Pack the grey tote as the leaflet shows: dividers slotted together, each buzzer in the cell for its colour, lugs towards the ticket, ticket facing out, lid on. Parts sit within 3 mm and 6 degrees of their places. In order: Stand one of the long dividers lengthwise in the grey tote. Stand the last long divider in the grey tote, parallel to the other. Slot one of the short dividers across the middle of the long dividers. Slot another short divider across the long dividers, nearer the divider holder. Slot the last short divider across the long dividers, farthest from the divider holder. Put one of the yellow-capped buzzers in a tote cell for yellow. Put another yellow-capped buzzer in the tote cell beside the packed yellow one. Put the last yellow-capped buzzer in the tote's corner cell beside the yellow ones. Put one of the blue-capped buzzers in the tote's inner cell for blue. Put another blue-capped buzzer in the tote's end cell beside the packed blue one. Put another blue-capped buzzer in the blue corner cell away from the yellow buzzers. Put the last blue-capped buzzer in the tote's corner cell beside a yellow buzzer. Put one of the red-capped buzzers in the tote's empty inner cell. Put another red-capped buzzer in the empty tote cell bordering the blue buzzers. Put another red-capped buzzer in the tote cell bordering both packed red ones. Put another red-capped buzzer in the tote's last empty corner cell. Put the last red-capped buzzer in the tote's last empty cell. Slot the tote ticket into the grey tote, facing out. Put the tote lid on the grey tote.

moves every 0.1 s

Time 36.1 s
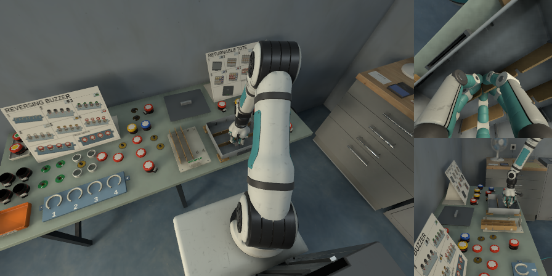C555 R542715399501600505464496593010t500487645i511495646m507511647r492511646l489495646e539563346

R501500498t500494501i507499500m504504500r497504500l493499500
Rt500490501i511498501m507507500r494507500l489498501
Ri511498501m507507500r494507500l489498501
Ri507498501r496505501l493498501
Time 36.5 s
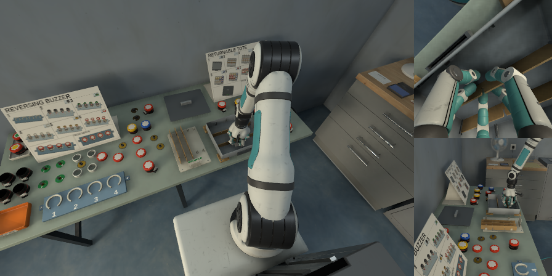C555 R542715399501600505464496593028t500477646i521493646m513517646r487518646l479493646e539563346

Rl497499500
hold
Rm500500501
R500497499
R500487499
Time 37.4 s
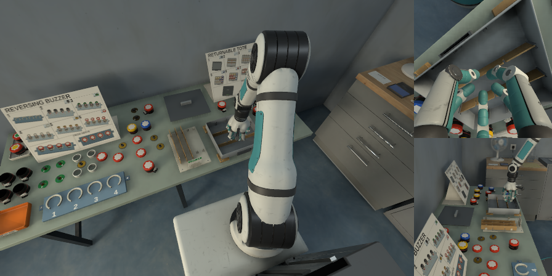C555 R538700399501600505456496590031t500477646i523493647m514519647r486519647l477493646e537555339

R459489497499473499500
R452497498498469499500m500501500
R451499498498468499500
R451500497499467500500
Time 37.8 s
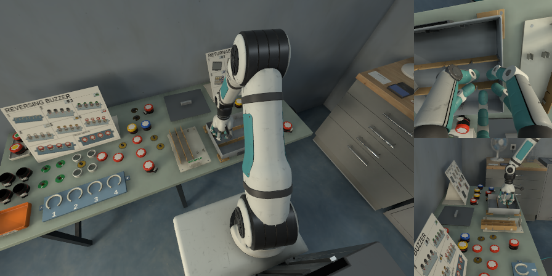C555 R517699398501600503419499559031t500477646i523493647m514520647r486519647l477493646e527553337

R451499497499467500500
R452499497499468500500
R452499497499468500500
R452499498499468500500
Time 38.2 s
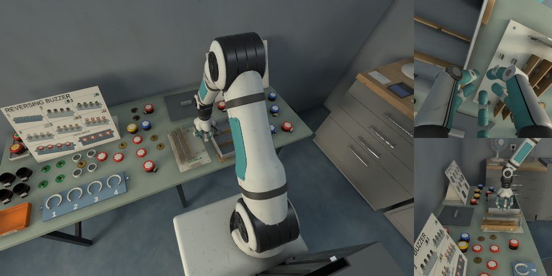C555 R496699397501600502401501513032t500477646i523493647m514520647r486519647l477493646e516555337

R452500498498468501500
R453501498499469501500
R458503498499471501500
R472509498499480501500
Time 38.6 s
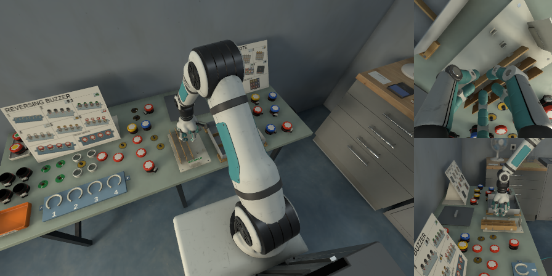C555 R476701396501600500405500468032t500477646i523493647m514520647r486519647l477493646e506559337

R486515499500490501500
R495510500
R500503499
R502499499500500500500
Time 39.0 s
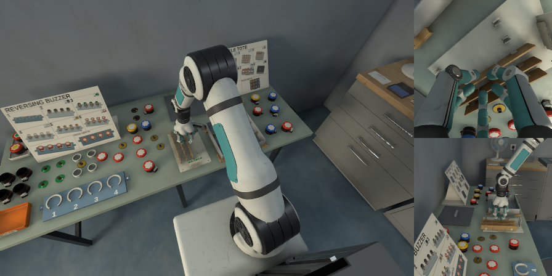C555 R473705396500600500407500463032t500477646i523493647m514520647r486519647l477493646e503563338

hold
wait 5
R502499500
hold
hold
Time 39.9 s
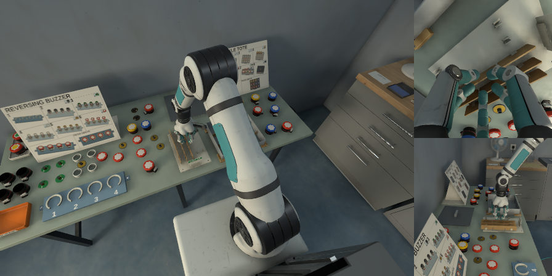C555 R474705396500600500407500463032t500477646i523493647m514520647r486519647l477493646e503563339

hold
R501506500
R501513501
R501515501
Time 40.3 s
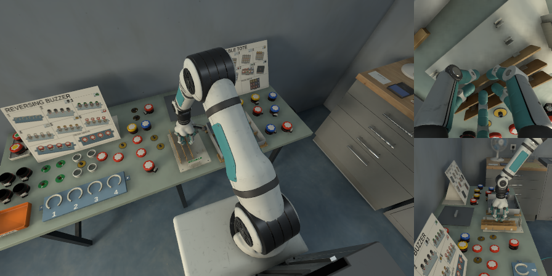C555 R474709396500600500407500463032t500477646i523493647m514520647r486519647l477493646e502565340

R501512500
R501507499
hold
hold
Rt500501500i498501500m499498500r501498500l501500500
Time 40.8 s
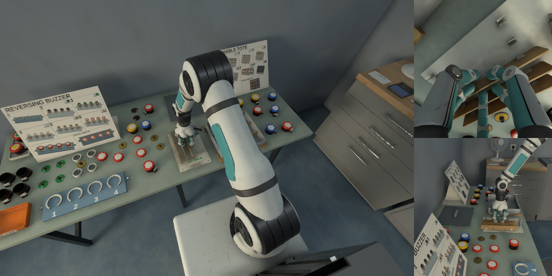C555 R474711397500600500407500463032t500477646i523493647m514520647r486519647l477493646e502567341

Rt500505500i495502500m497495500r503495500l504501500
Rt500508500i492503500m495492500r505493500l508502500
Rt500508500i495502499m496495499r504495499l510503500
Ri494502499m496495499r504495499l505502500
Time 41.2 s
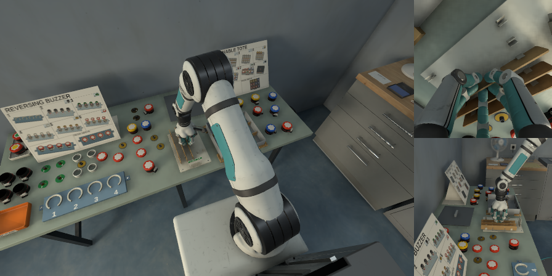C555 R474711397500600500407500463016t500485647i516495647m510513647r490513647l485495647e502567341

Rt500504500i495501500m497496500r503496500l505502500
Rt500502499i496501498m497496498r503496498l503501498
Rt500501498i496501497m497496497l504502497
Rt500503498i495502497m496495497r503495497l505502497
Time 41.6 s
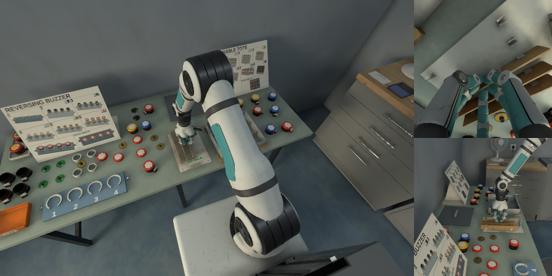C555 R474711397500600500407500463011t500487645i513495645m508511646r492511646l487495646e502567341

Rt500503499
hold
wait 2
R502486500
R503472500
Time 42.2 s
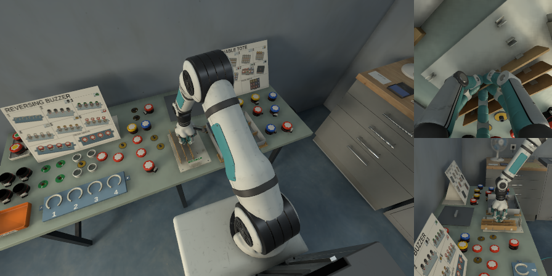C555 R474709396500600500407500463009t500489645i512495646m507511647r492511646l488495646e502566340

R507462500
R515462502501500501500
R531475506
R547490508
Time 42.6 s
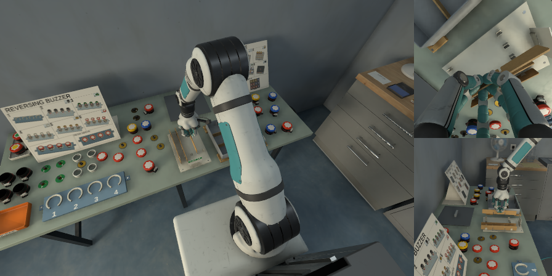C555 R481695398499600501407500463009t500489645i512495646m507511647r492511646l488495646e509556336

R554498510501500500500
R555499510
R554499509501500500500
R554499510501500500500
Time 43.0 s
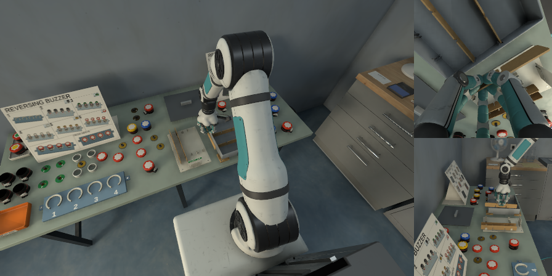C555 R504695402499600502407500463009t500489645i512495646m507511647r492511646l488495646e520554337

R554499510501500500500
R554499510502500500500
R553499510
R550500509501500500500
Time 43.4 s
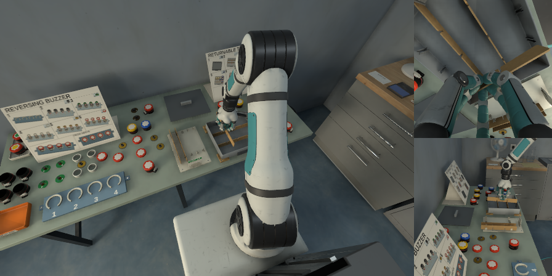C555 R528695407498600504407500463009t500489645i512495646m507511647r492511646l488495646e532554339

R539504506
R526507504
R513505502
hold
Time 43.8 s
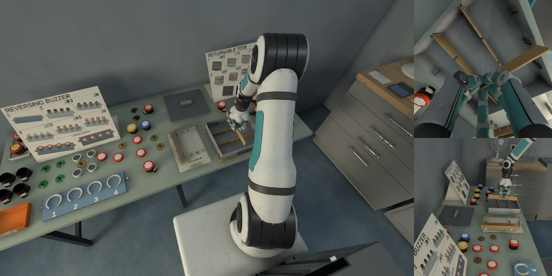C555 R540697410498600504407499463009t500489645i512495646m507511647r492511646l488495646e538557341

hold
hold
hold
hold
R499499499
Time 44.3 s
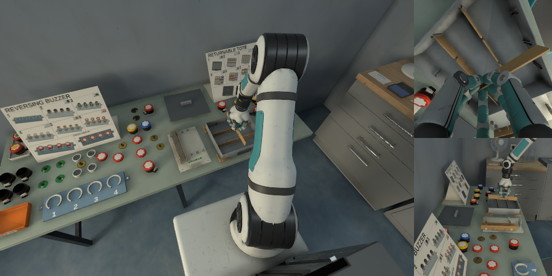C555 R540697410498600504407500463009t500489645i512495646m507511647r492511646l488495646e538557341

hold
hold
hold
R500502498
R500506498
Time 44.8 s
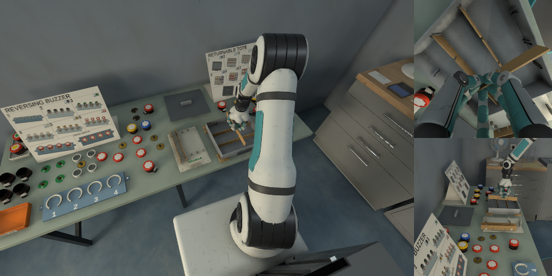C555 R540698409498600504407500463009t500489645i512495646m507511647r492511646l488495646e538557341

R500507498
R500506498
R501505498
R501504498499500500500
